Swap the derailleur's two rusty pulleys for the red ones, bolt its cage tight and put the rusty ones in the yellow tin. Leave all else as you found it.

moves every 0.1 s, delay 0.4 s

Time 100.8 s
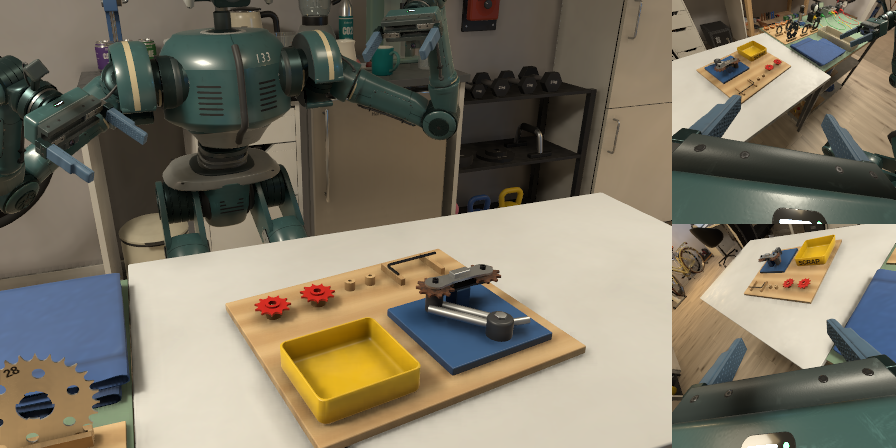C524 R415568464582549472457522412110e338598517 L526541540460546421414510550110e561588603

hold
R500498500 L500498500
R500492500e500492500 L500492500e500492500
R500484500e500484500 L500484500e500484500
R500477500e500478499 L500477500e501477500
R500475500e500476498 L500475500e502475499
R500476500e500477498 L500476500e501476499
R500480500e500480500 L500480500e500480500
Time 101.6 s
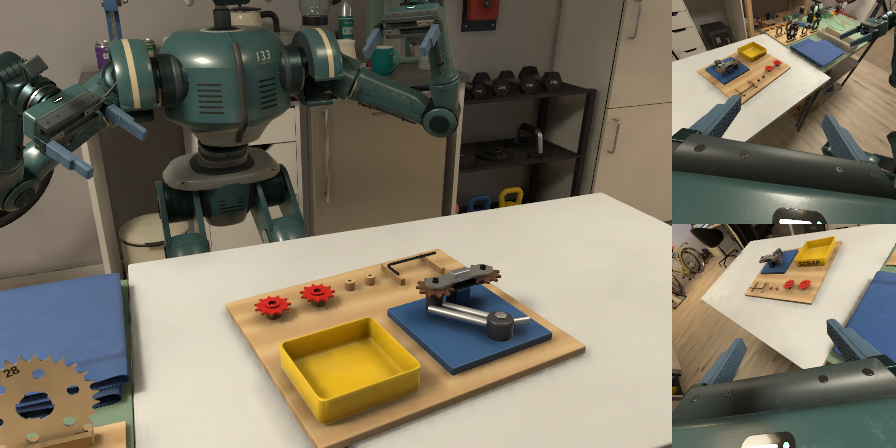C524 R415564464582549472457522412110e338594517 L526537540460546421414510550110e561584603

R500481500e500481501 L500481500e500481500
R500481500e500480501 L500480500e500481500
R500480500e500480500 L500480500e500480500
R500481500e500481500 L500481500e500481500
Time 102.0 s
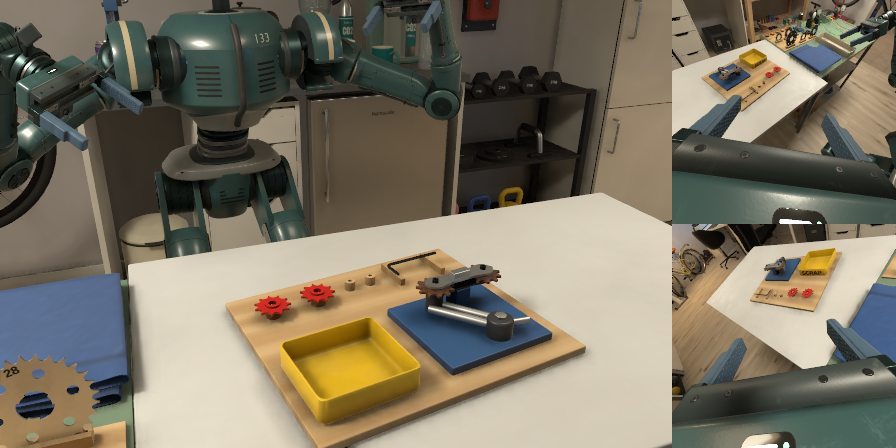C524 R415553465582549472457522412110e338584516 L526527540460546421414510550110e561574602

R500486500e500484503 L500486500e498486501
R500494500e500491504 Le497494501
R500499500 L500499500
hold
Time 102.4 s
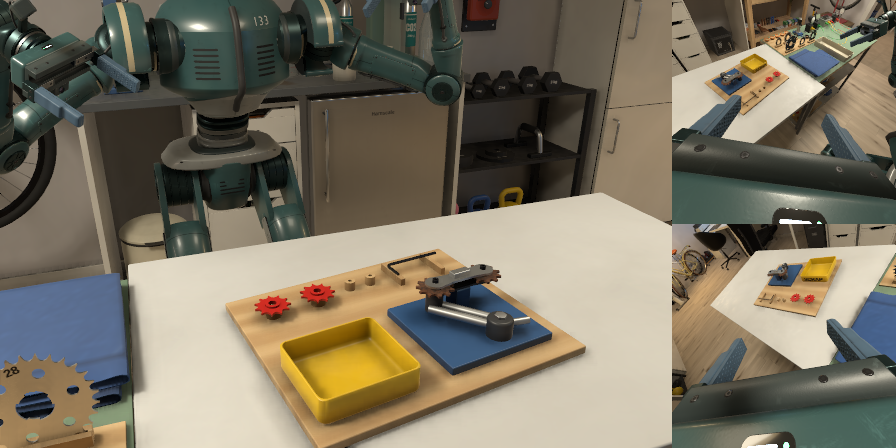C524 R415545464582549472457522412110e338576516 L526518540460546421414510550110e561565602

hold
hold
hold
L500500500 B504503499
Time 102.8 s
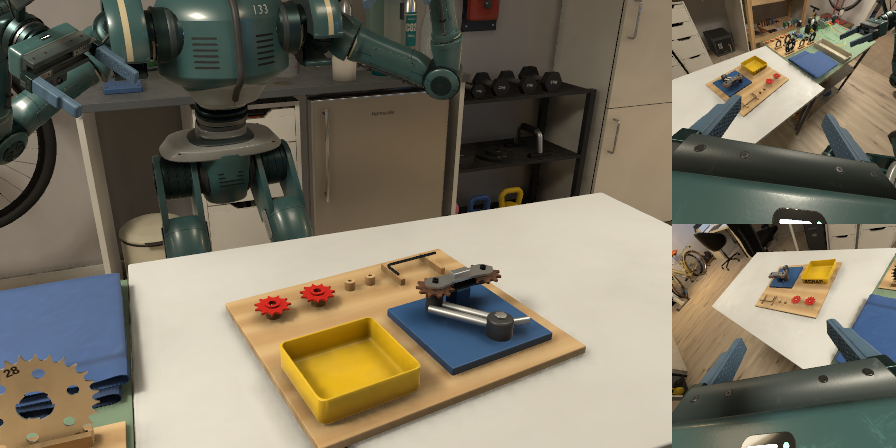C524 R415543464582549472457522412110e338574517 L526517540460546421414510550110e561563603

B511508498
B520514496
B529519495
B536524494
B541528493
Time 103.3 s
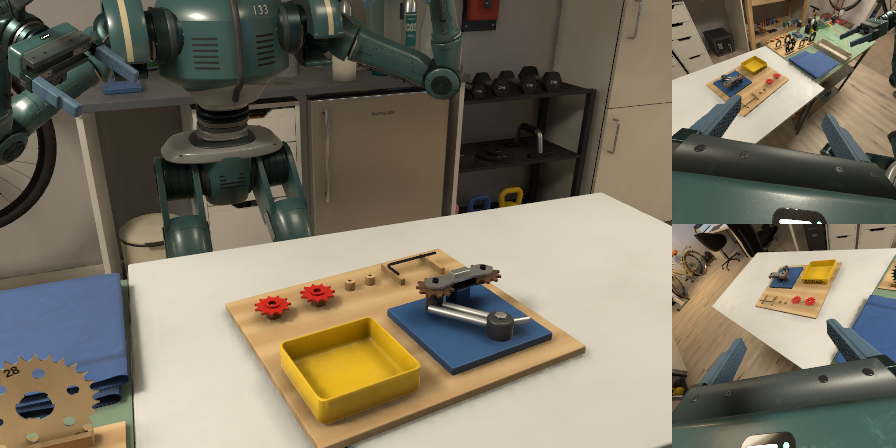C524 R415543464582549472457522413110e340574516 L526517539460546421414511550110e563563601

B546531491
B550534490
B551535490
B550535491
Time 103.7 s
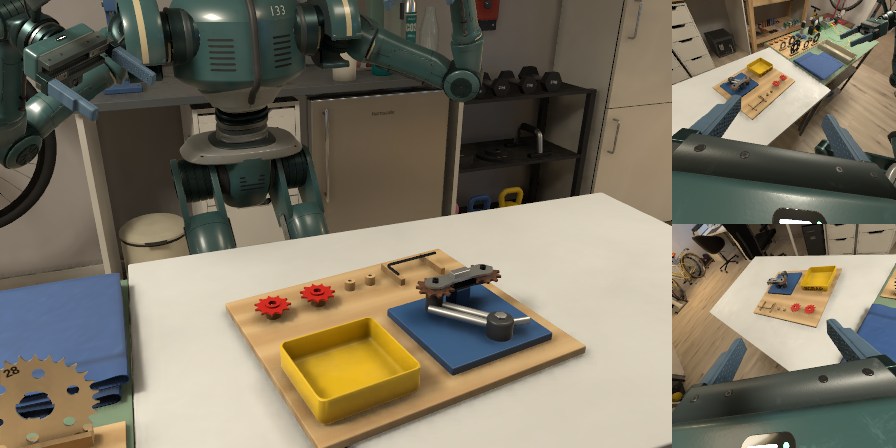C524 R427543455582549471455522413110e354574508 L539517529458546422415510551110e578563589

B549533491
B546531492
B542529492
B536525493
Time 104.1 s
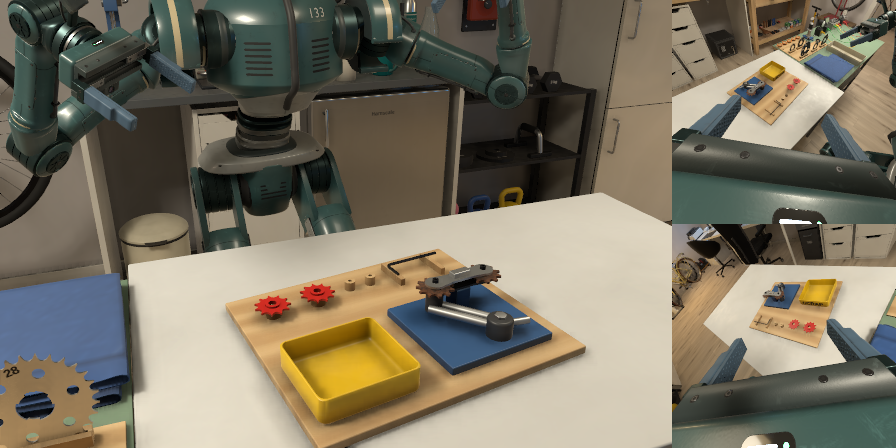C524 R445543441581549468453522415110e374574496 L560517512456546423416510554110e600563570

B529519495
B521514496
B513509497
hold
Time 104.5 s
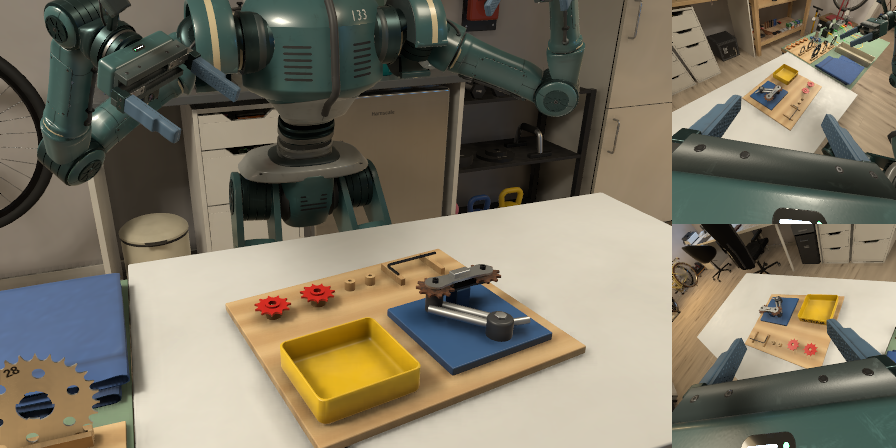C524 R462543428580549466451522416110e391573485 L578517496454546424418510556110e619563554

hold
hold
hold
hold
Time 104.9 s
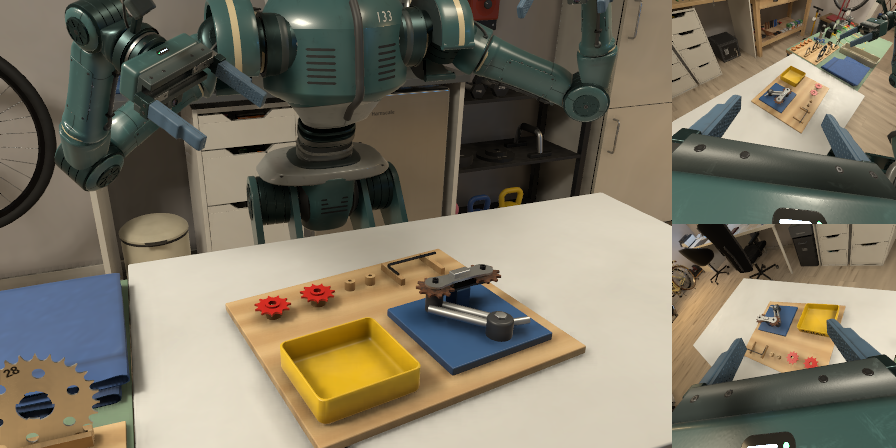C524 R468543423580549465450522416110e396573482 L585517489453546425418510557110e625563548

hold
hold
R501500499
R503502497500499500500
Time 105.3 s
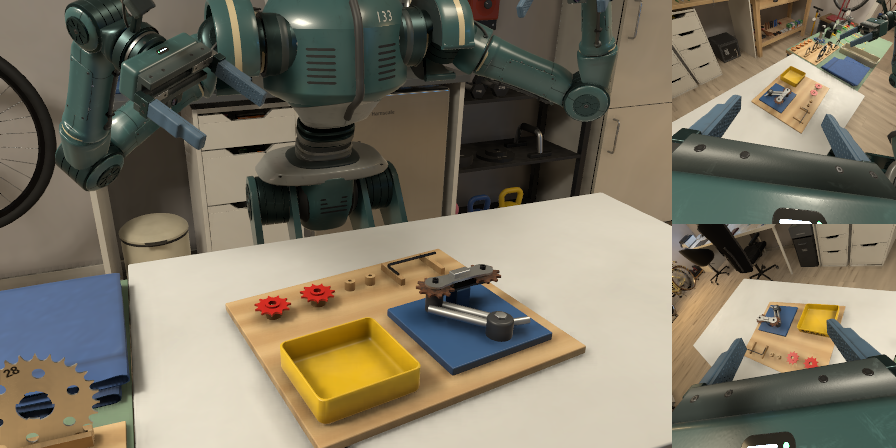C524 R467543423580549465450522416110e396573482 L585517489453546424418510557110e625563549

R506505493501497499500
R511509488501495498500
R516512483501493498500
R522516480502491498500
R529519478502490499500
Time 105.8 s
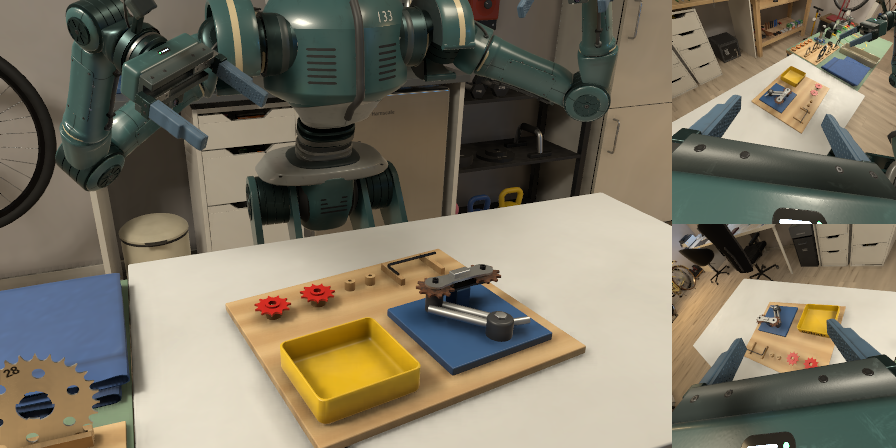C524 R468544422580549466451522416110e397574481 L585517489453546424418510557110e625563549

R536523478501488500500
R542526479500487500500e530498479
R547529481499486501500e531494478
R550530484497486503500e533490478
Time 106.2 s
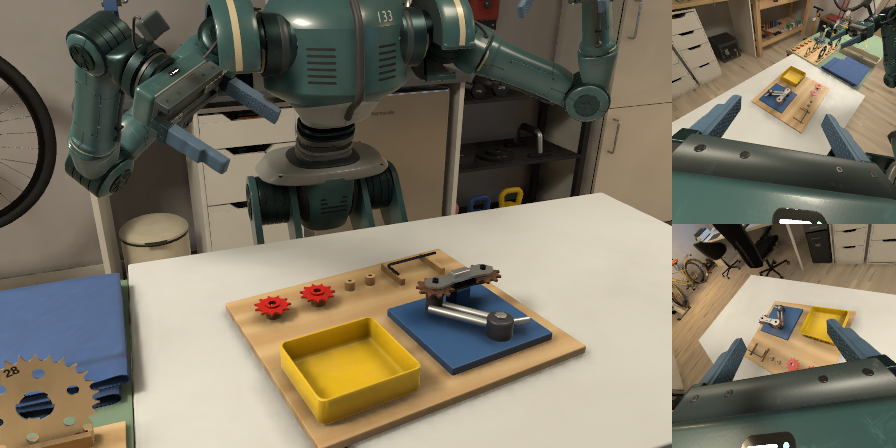C524 R477550415585548478462526411110e406575474 L585517489453546424418510557110e625563549

R552531488496485505500e536487478
R550530491495485506500e536484479
R546529493494486507500e535482482
R540527493492487508500e534479484
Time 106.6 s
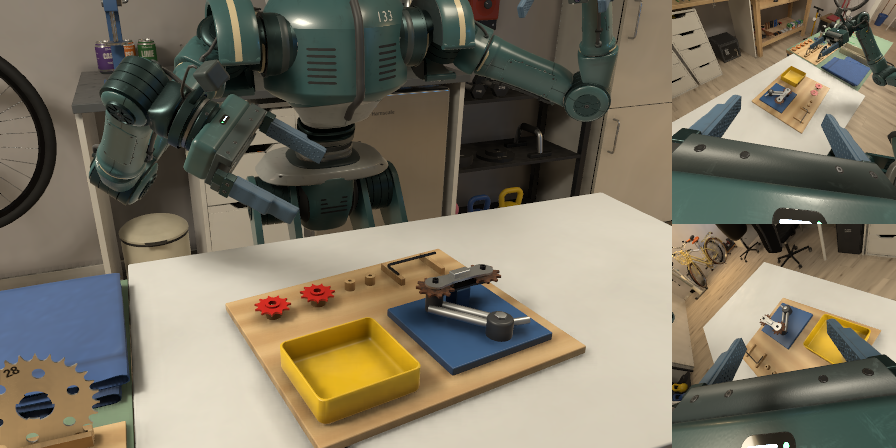C524 R496562406587549496481526405110e420572464 L585517489453546424418511557110e625563549

R533524494491489509500e531479487
R525521494491490509500e528480490
R519517493492491509500e526480493
R513512493492493508500e521482494
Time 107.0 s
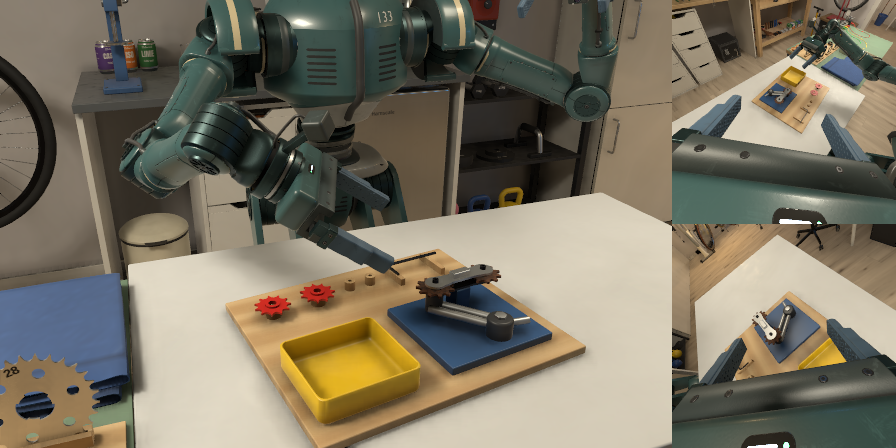C524 R518575403581557511502517401110e436564456 L585517489453546424418510557110e625563549

R508508494493495506500e515486496
R505505495495497504500e510491498
R503503497497498503500
hold
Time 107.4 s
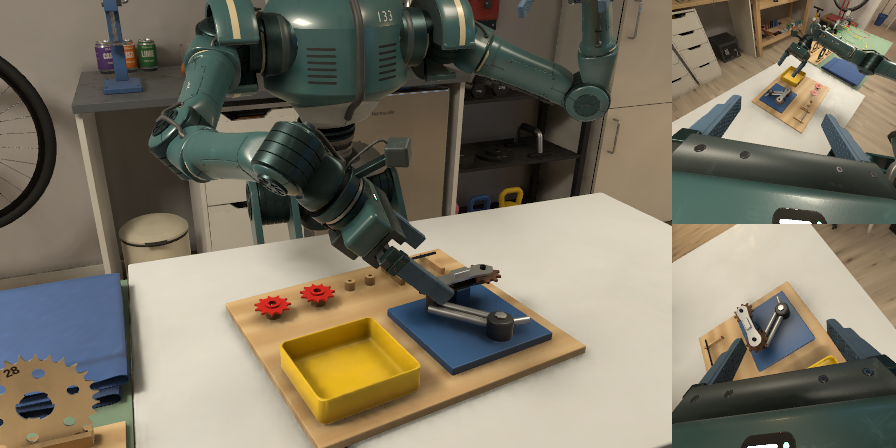C524 R528583400571569515516506401110e448556452 L585517489453546424418510557110e625563549

hold
hold
L494496498502500500460e506489506
L487495495504501500460e509479508
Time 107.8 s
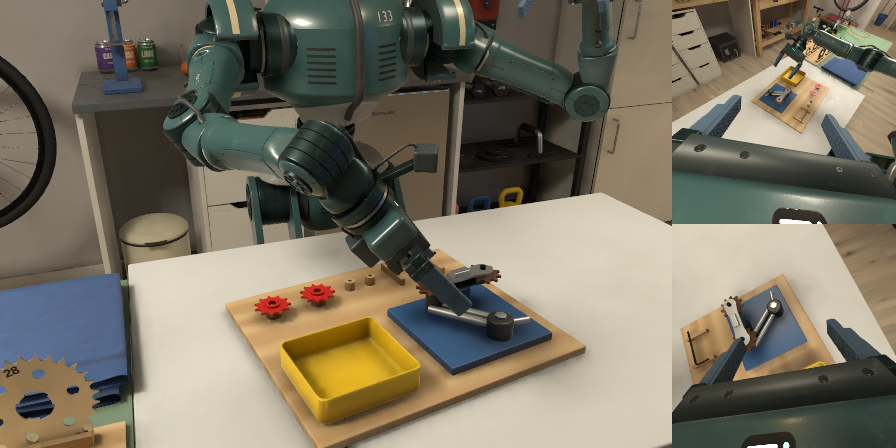C524 R530585398566574514520500402110e451553452 L585517489453546424418510557110e625563549

L478505492508502498460e507479500
L470517489512504497460e502484486
L467526488514505495460e497488476
L466532488514505492460e493492470
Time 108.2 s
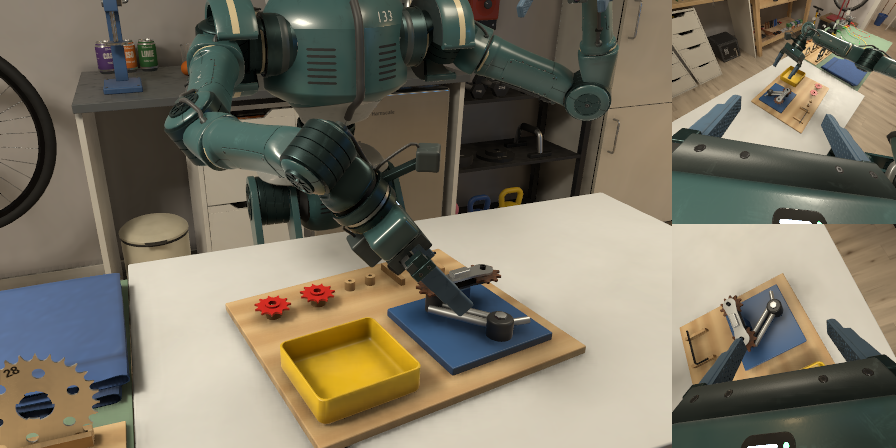C524 R530585398566574514520500402110e451553452 L583516488453547426419509557104e627559550

R500500500 L467535488513505489460e492493470
L467537488512505487460e492487472
L468538488510505485460e491486472
L470540488509505483500e489485471
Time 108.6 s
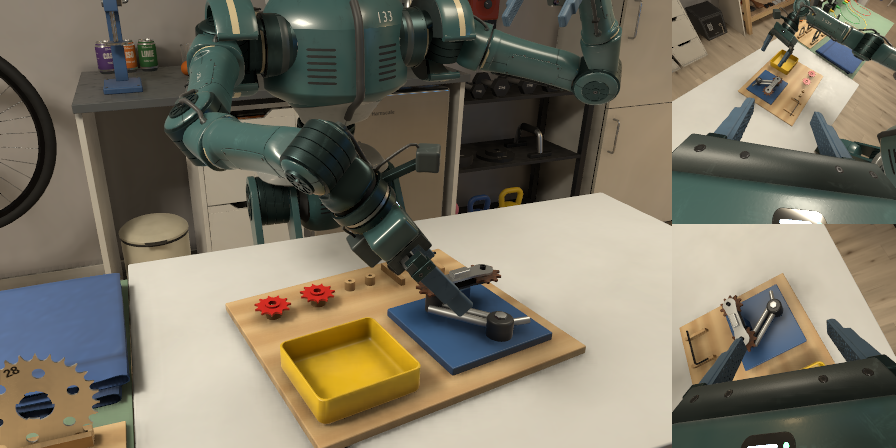C524 R530585398566574514520500402110e451553452 L570524483453563439422503563068e626553541

L472540488507505482500e487483471
L473540488505505481500e484482470
L474539489503505480500e481480469
L476539488501504480500e477485468
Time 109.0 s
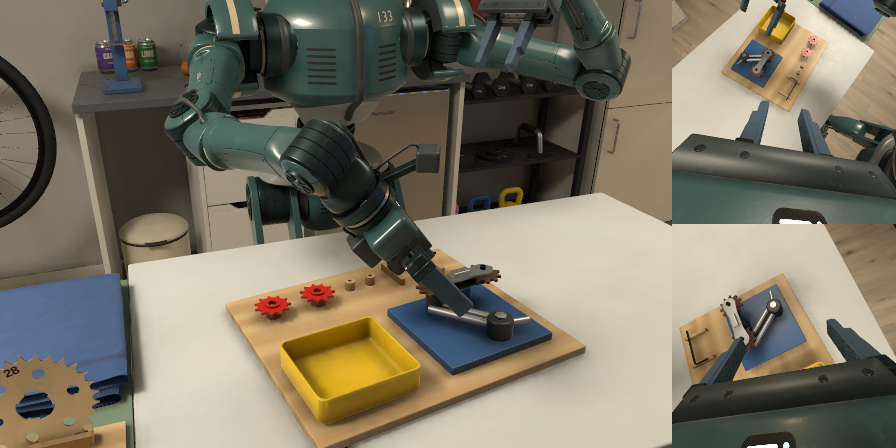C524 R530586398566574514520500402110e451553452 L556541478464581454428507569032e622547528

L477540488499504481500e474487469
L478540488498504481500e471488470
L479542489497504482500e468488471
L479543489496504483500e466494472
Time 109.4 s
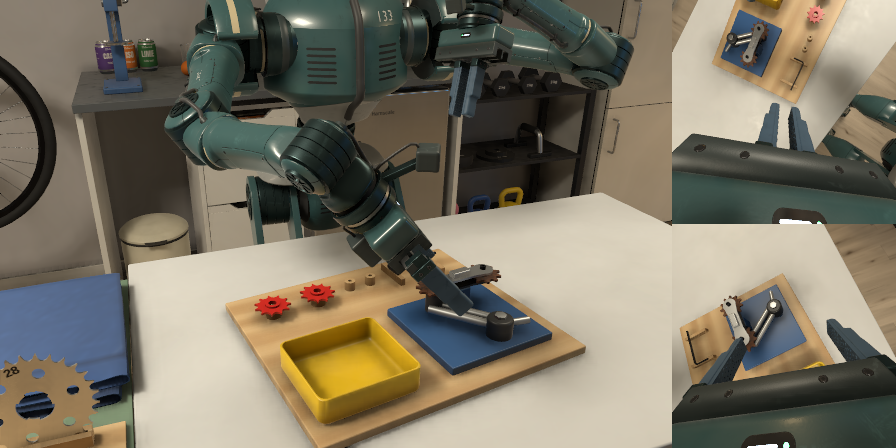C524 R530585398566574514520500402110e451553452 L544559472488592462438522575014e613539514

L482543490496503486500
L486542492497502490500
L490536495498502494500
L494527498
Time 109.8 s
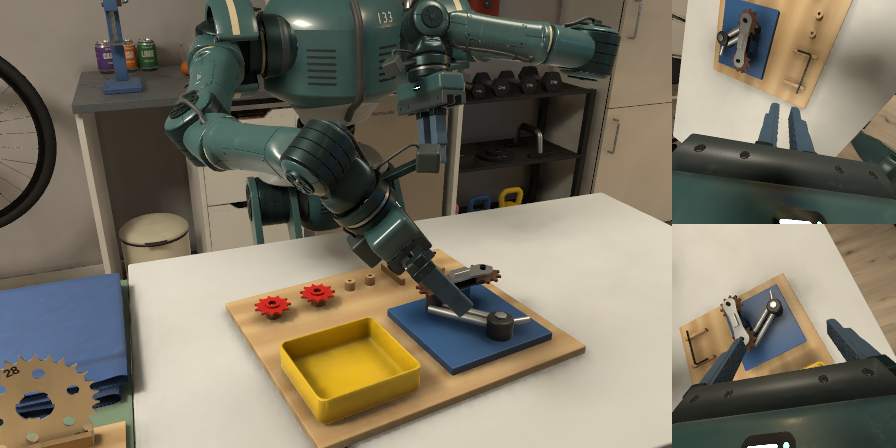C524 R530585398566574514520500402110e451553452 L534577467512591460451541577014e599535501

L498517500
L499508500
hold
hold
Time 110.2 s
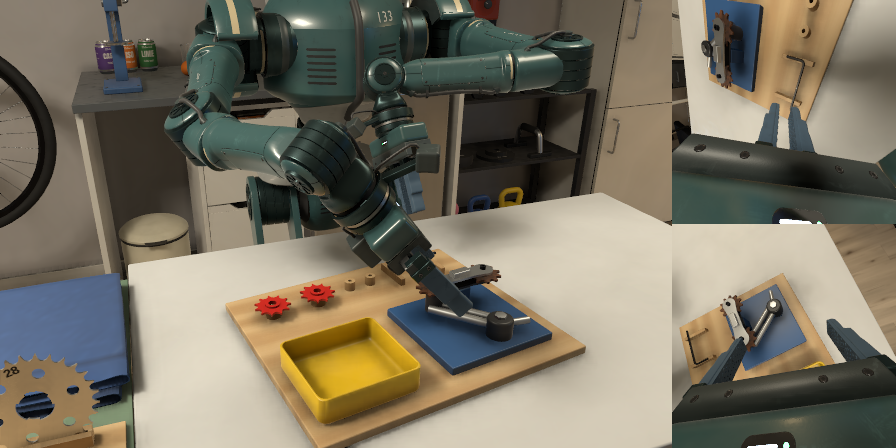C524 R530586398566574514520500402110e451553452 L529594463523587456460550577014e590541496

hold
L502512498
L503523495500499500500
L504526492
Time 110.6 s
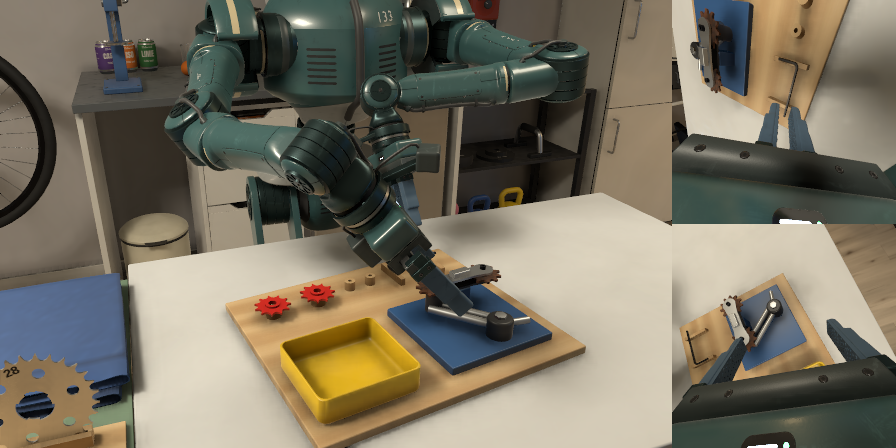C524 R530585398566574514520500402110e451553452 L528597463523587455460550577014e590543496

L504524491
L504516493
L503509496
L501505498
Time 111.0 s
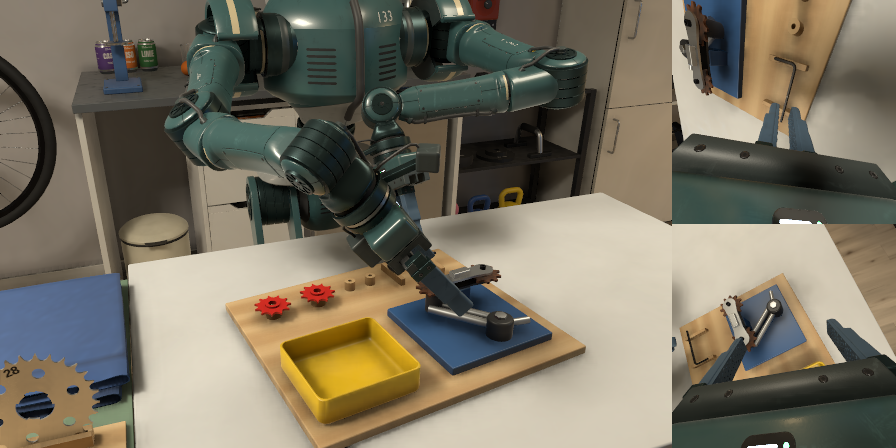C524 R530586398566574514520500402110e451553452 L530605461523587456459550577014e590546497

L501503499
hold
L500501499500500500486
hold
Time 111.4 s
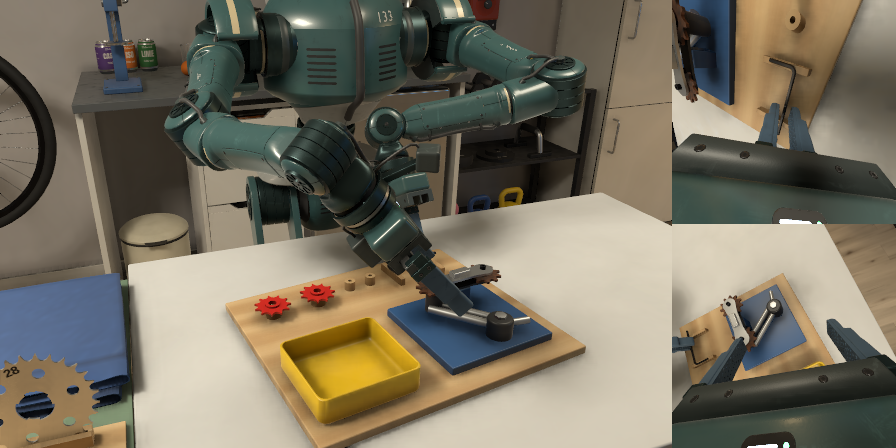C524 R530585398566574514520500402110e451553452 L531610459523587456459550577014e590549497

L500501499
hold
hold
hold
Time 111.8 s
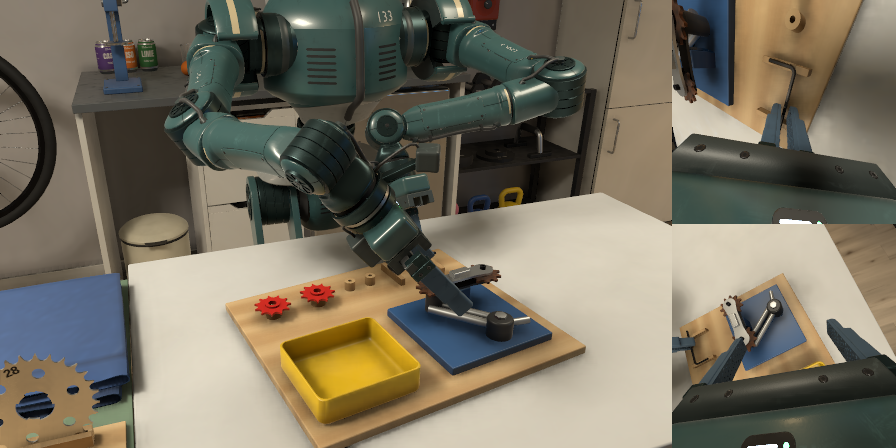C524 R530586398566574514520500402110e451553452 L531610459523587456459550576004e590549497

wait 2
L500497500
L500494500
L500489500
L500485500501500500500
L500478498504500501500
L500474496508500502500
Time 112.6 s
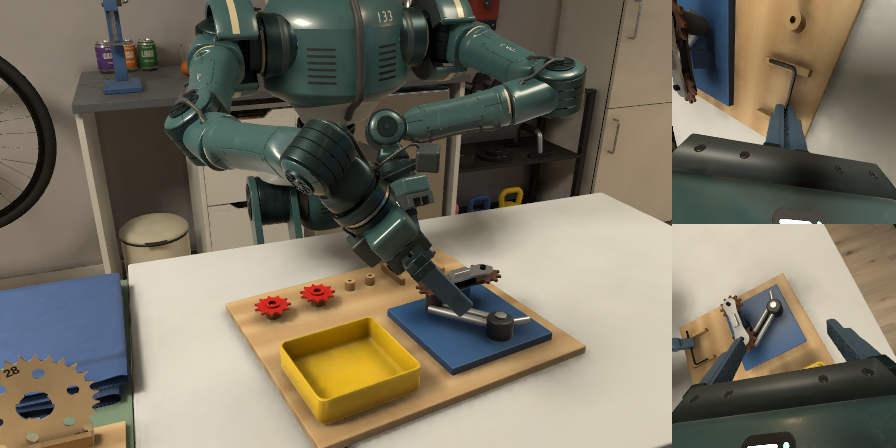C524 R530586398566574514520500402110e451553452 L531609459523587456459550577003e591548497

L500476494515499505500
L499480494521498508500
L497484494525496512500
L496485493526493515500
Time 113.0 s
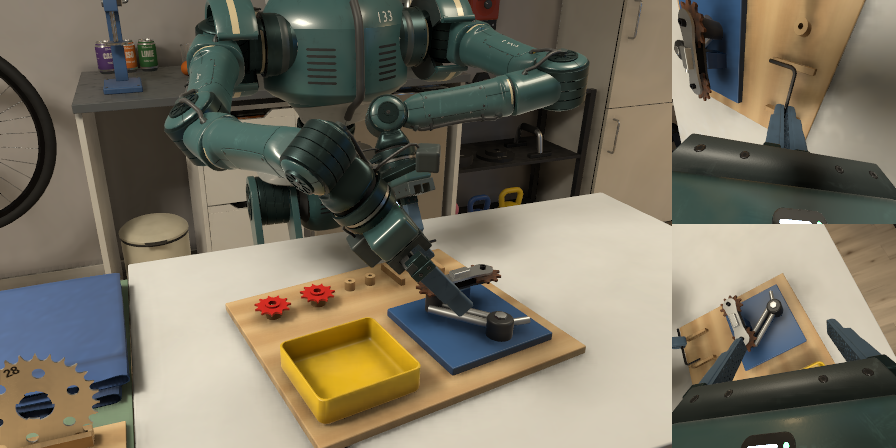C524 R530585398566574514520500402110e451553452 L531602458522589459459546579003e591543497

L495486493525489519500
L494487492524486521500
L493487489523480524500
L492487487521474526500
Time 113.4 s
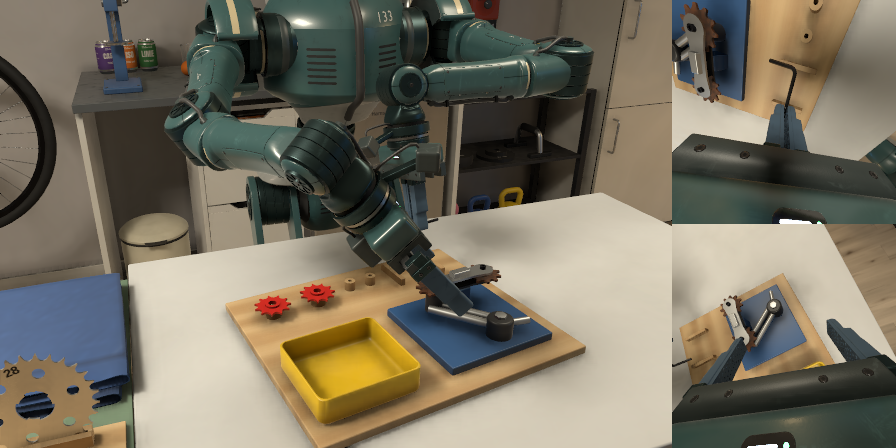C524 R530585398566574514520500402110e451553452 L530593456509599491451512586003e590542496

L492488484517469527500
R500500500 L492489482513466526500
L493491480509464523500
L494492479507462521500
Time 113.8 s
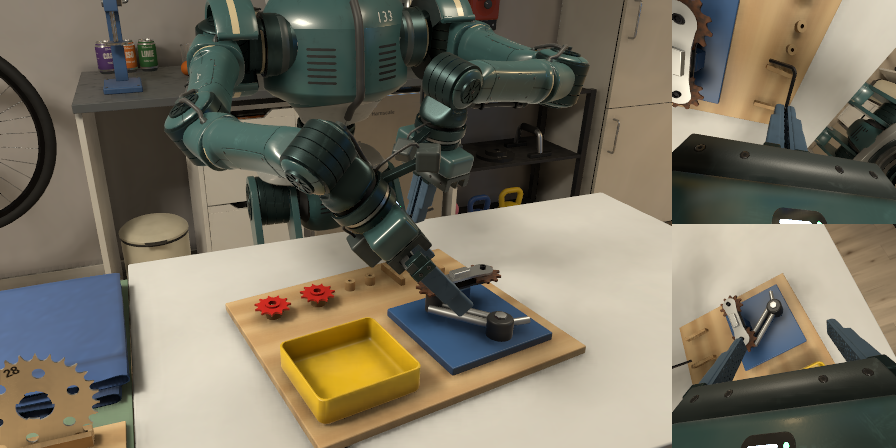C524 R530586398566574514520500402110e451553452 L527586450465590526434457562003e589548497

L496494480505463518500
L498497480503465514500
L499500481502467511500
L500503483501470509500
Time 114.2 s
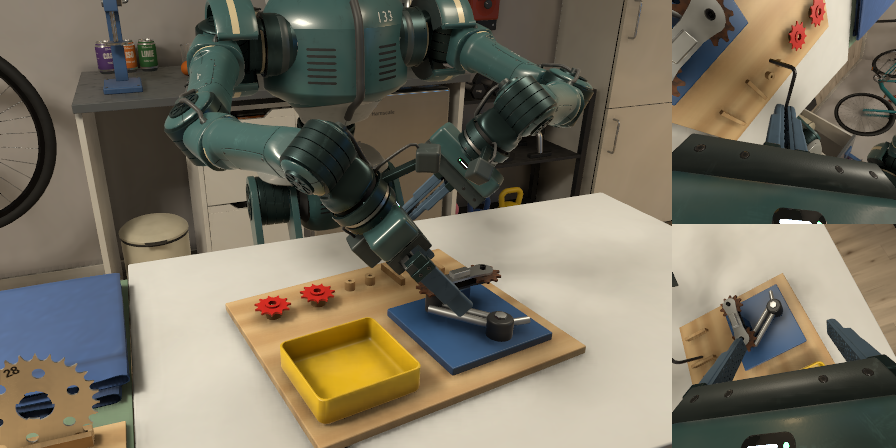C524 R530586398566574514520500402110e451553452 L524582443430570512433429521003e597558504

L500508486501478507500
L500511490500487504500
L500510494500493501500
L501505498500497500500
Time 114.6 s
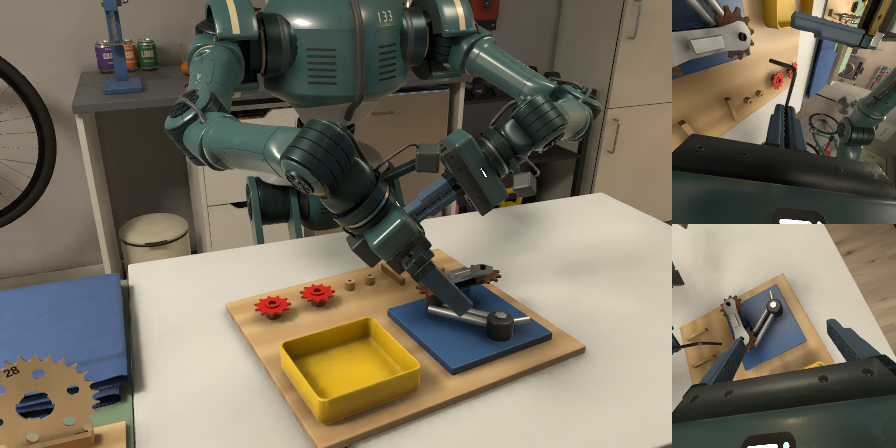C524 R530585398566574514520500402110e451553452 L524581434420554474448416486003e605565514

hold
hold
hold
L499500500e502494499
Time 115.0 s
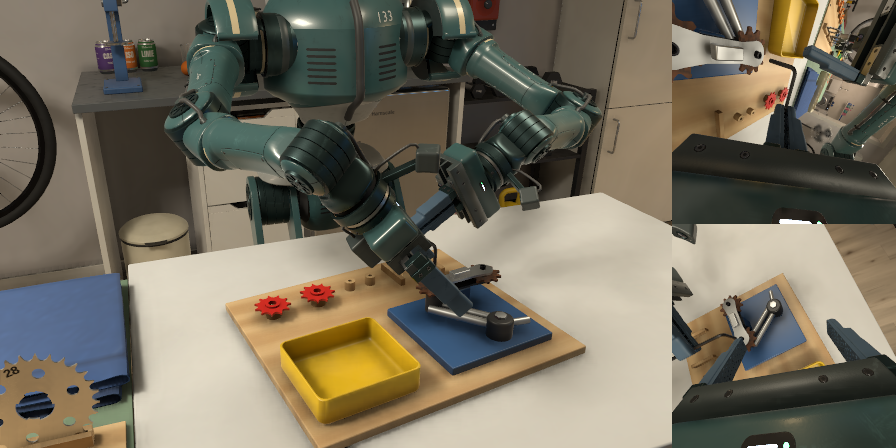C524 R530586398566574514520500402110e451553452 L524585431423550460455414477003e605567516

Le507481496
Le511471495
Le509469494
Le507469495
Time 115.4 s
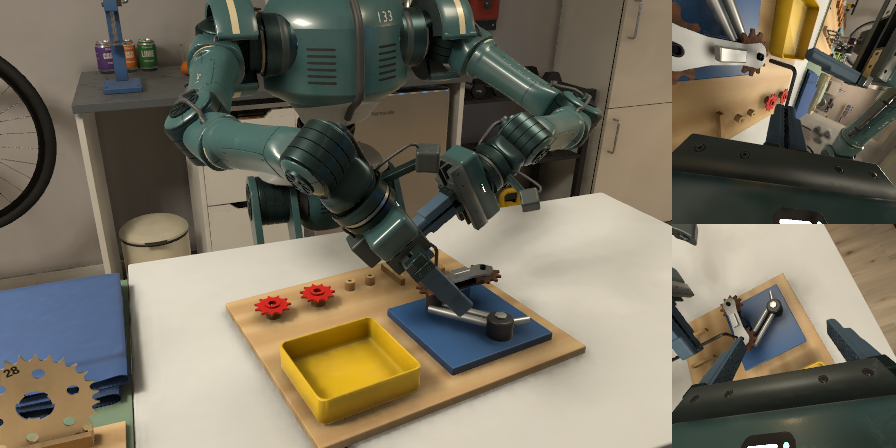C524 R530585398566574514520500402110e451553452 L524585431423550460455414477003e606566516

L500500501501500500500e505469495
L500501501e502471494
Le501472495
Le499475495
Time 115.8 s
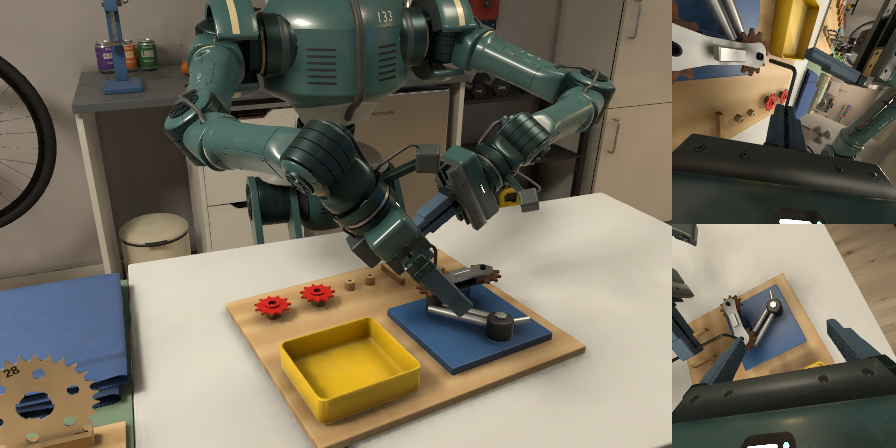C524 R530585398566574514520500402110e451553452 L524585431423550460455413477003e610553513

L500500500e497477494
Le497477495
Re500500501 Le496479496
Le495481496
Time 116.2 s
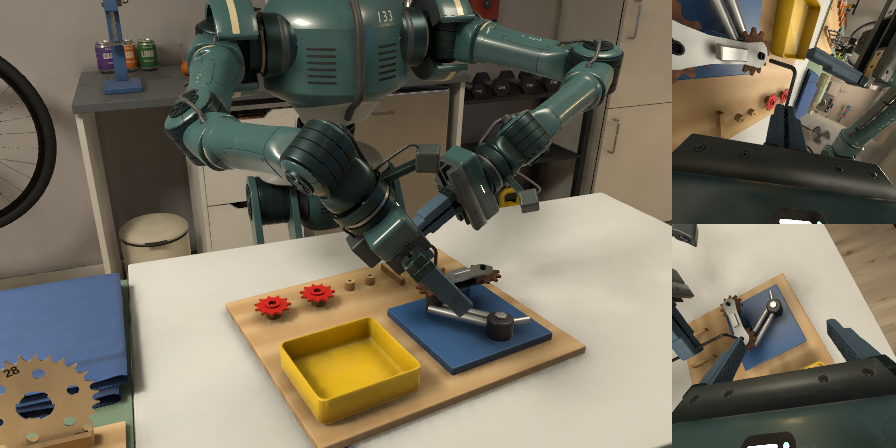C524 R530586398566574514520500402110e451553452 L524585431423550460456414476003e610541511

L500501500e495484496
Le494483496
L501499500e494484496
Le494485497
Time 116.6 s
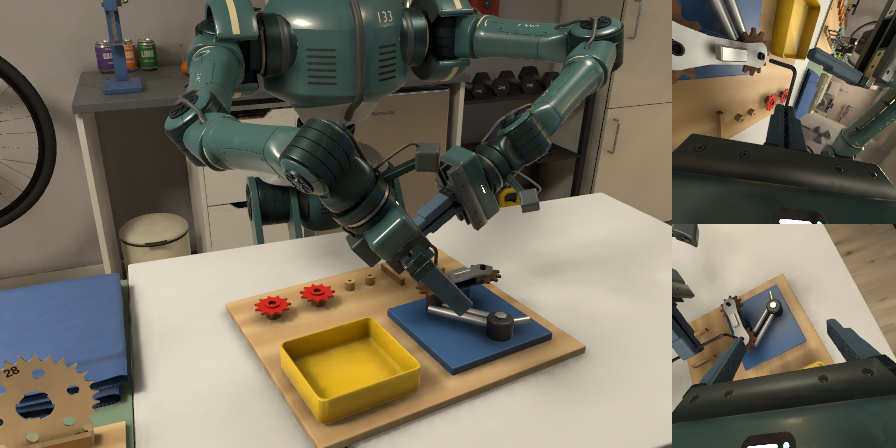C524 R530585398566574514520500402110e451553452 L524585431424550460455414477003e608532509

hold
hold
hold
hold
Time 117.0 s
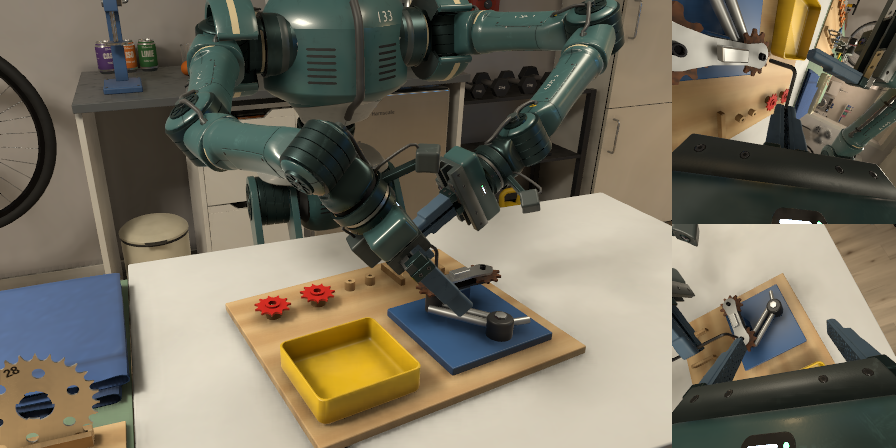C524 R530586398566574514520500402110e451553452 L524585431423550460455414477003e606526507

L499504500496499499500
L498508499493498499500
L499508499492499498500
L500507500494500498500
L499505501497500498500
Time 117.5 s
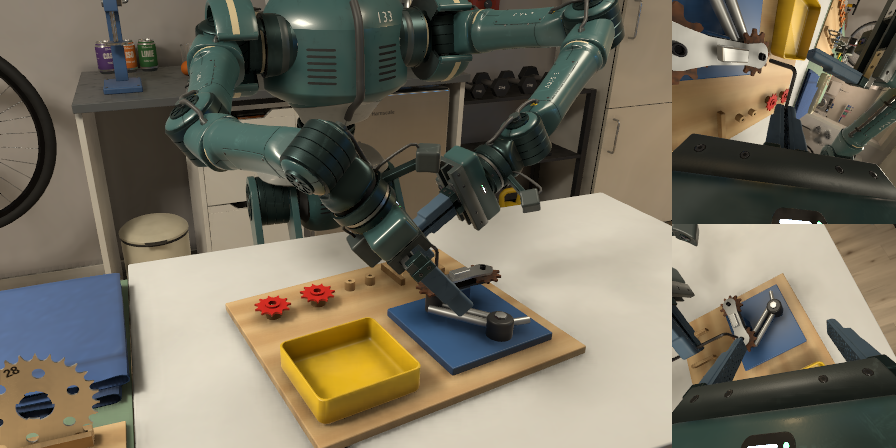C524 R530585398566574514520500402110e451553452 L524585431424550459455414477003e606526507

L500504501498500499500
L500502500
L500502500
L499502501
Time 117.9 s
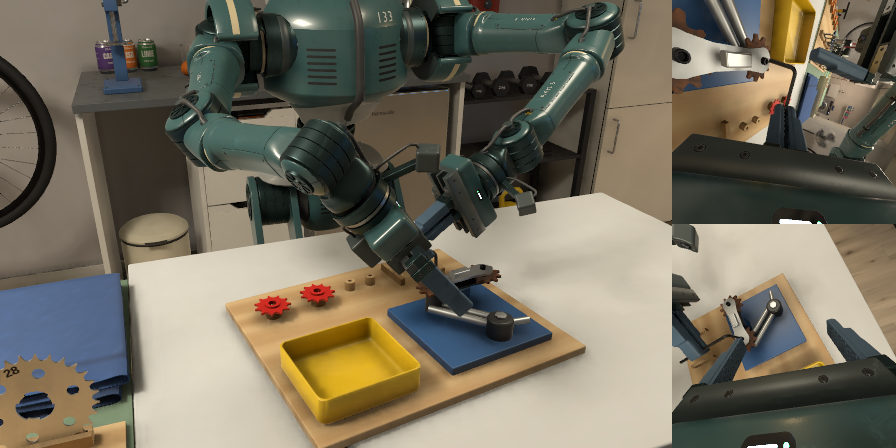C524 R530585398566574514520500402110e451553452 L523589431426548454453413485003e607530508

L499502502
L499502502502500501500
L499501502504500501500
L500499500508500503500
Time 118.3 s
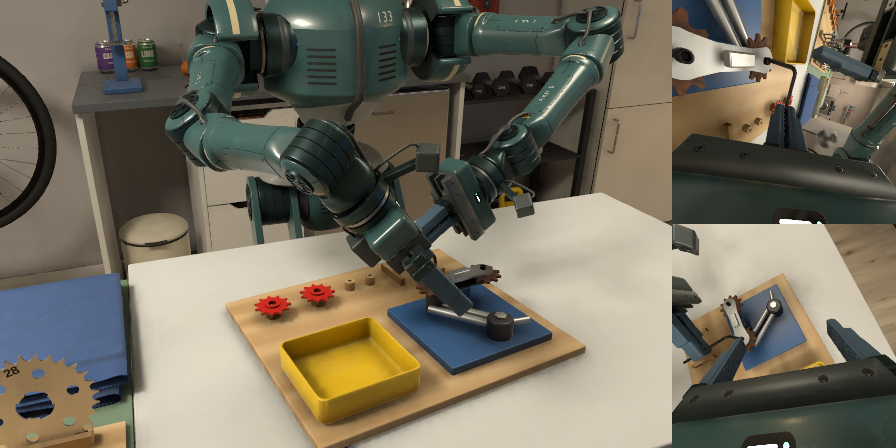C524 R530585398566574514520500402110e451553452 L523590431426548453452413487003e607530508

L501498498511500505500
L501499499508500504500
hold
hold
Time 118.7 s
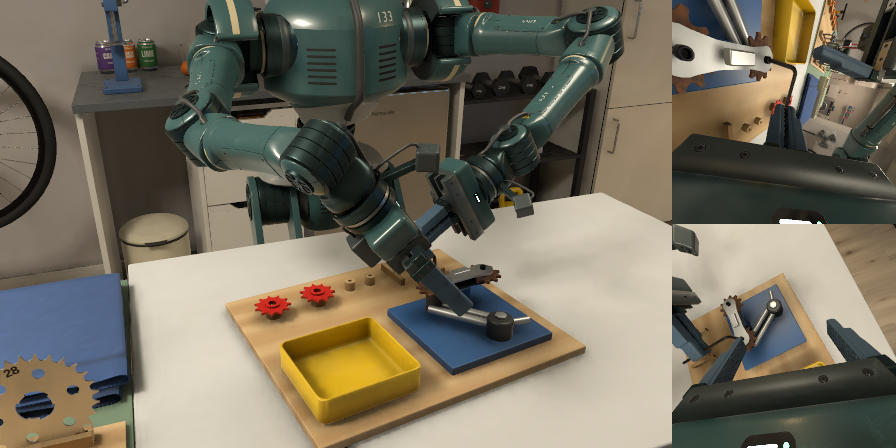C524 R530585398566574514520500402110e451553452 L523589431426548454453413484003e607530508

L501499500
L501495500
L500492500
L500493500
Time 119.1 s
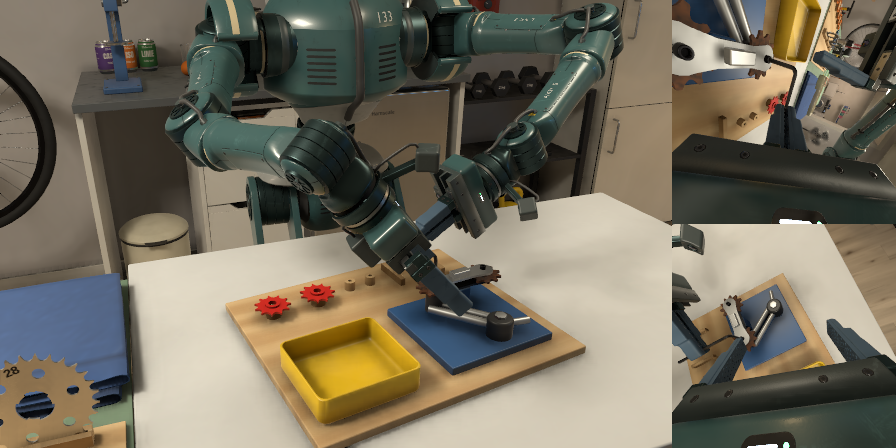C524 R530585398566574514520500402110e451553452 L523588430423548457457412478003e606529508

L500495500
hold
L500499500
hold
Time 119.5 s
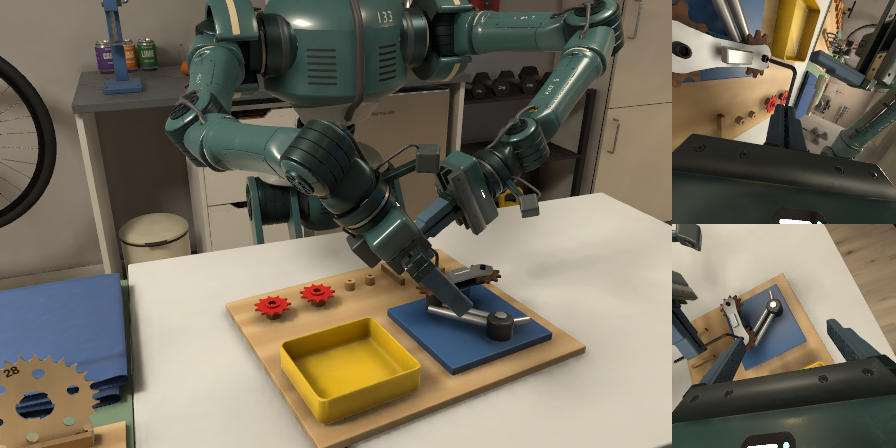C524 R530586398566574514520500402110e451553452 L524586430423549458457413477003e606527508

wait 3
L500504500497501499500
L500508500494501498500
L500509500493500497500
L500508500494500497500
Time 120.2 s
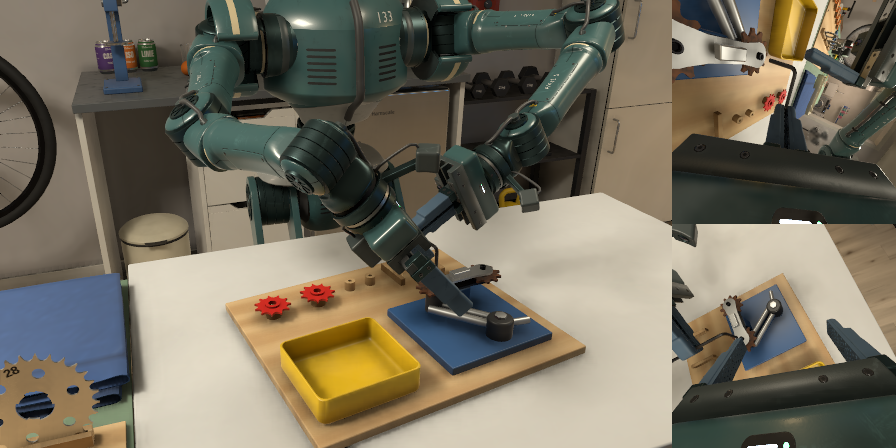C524 R530585398566574514520500402110e451553452 L524585430423549458457413477003e606526508

L499506501
L500504500498500500500
L500503500499500500500
hold
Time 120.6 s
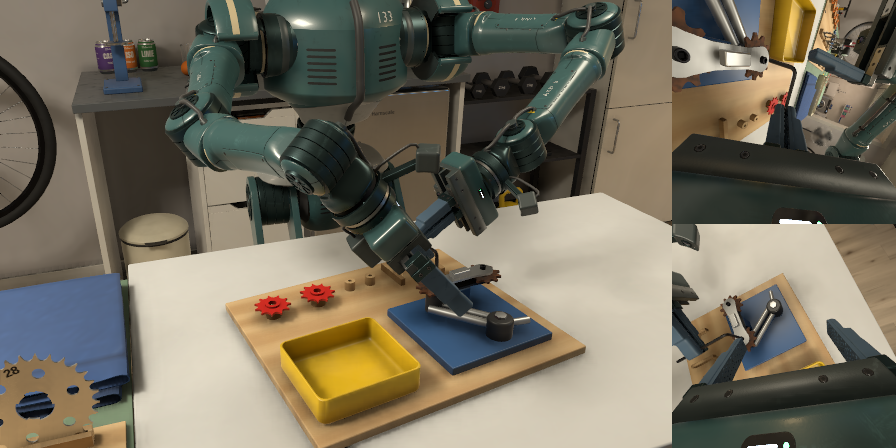C524 R530586398566574514520500402110e451553452 L524588430425548455454413484003e607530508

L499502501
L499502502
L499502503502500500500
L499501502504500501500
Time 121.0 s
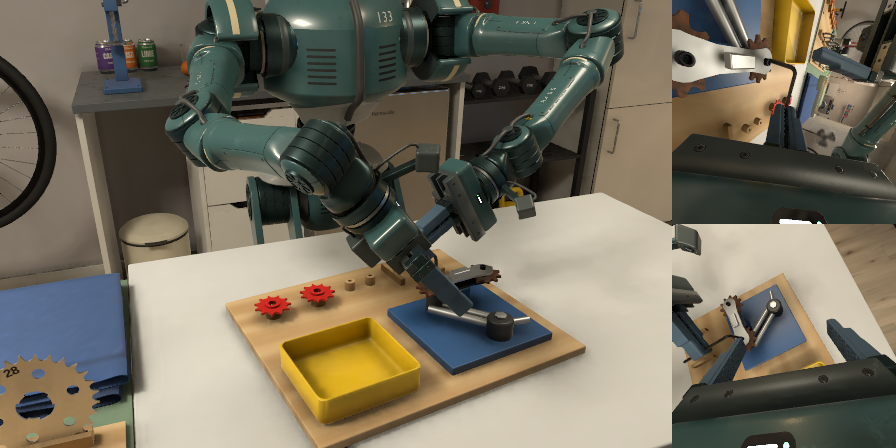C524 R530585398566574514520500402110e451553452 L524589431425547453453413487003e608531508

L500498499507500504500
L501496498510501505500
L501497498507500503500
hold
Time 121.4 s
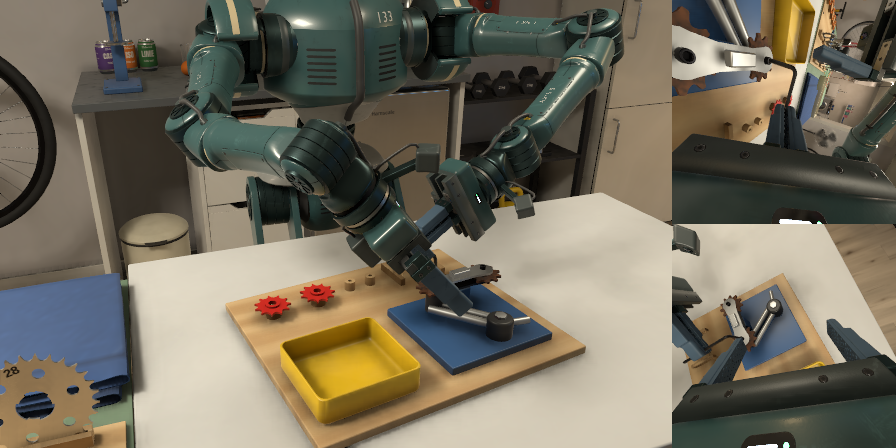C524 R530586398566574514520500402110e451553452 L523590431425548454453413486003e607531508

L500500500500500501500
hold
hold
L497501498501494500500
